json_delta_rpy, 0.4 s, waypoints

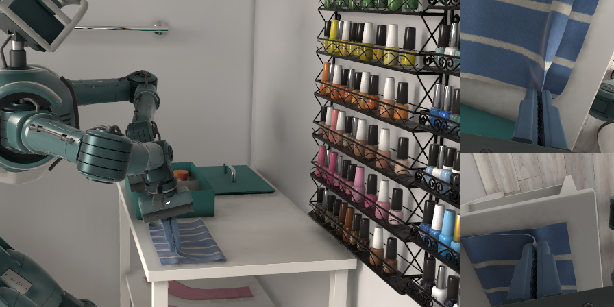R 361 -233 740, 20 0 -98, -98 -1 -20, 3. L 358 30 739, 20 0 -98, -98 -1 -20, 3. Base. Camera 128 -1768 1273, 22 95 -20, 98 -22 2

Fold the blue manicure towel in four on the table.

{"right": {"position": {"x": -0.3, "y": -0.3, "z": -0.1}, "rotation": {"roll": 0.0, "pitch": 0.1, "yaw": 0.0}, "grip": 0.16}, "left": {"position": {"x": 0.4, "y": 0.1, "z": -0.2}, "rotation": {"roll": 0.0, "pitch": 0.1, "yaw": 0.0}, "grip": 0.22}, "base": {"forward": 0.0, "left": -0.3, "turn_left": 0.0}}
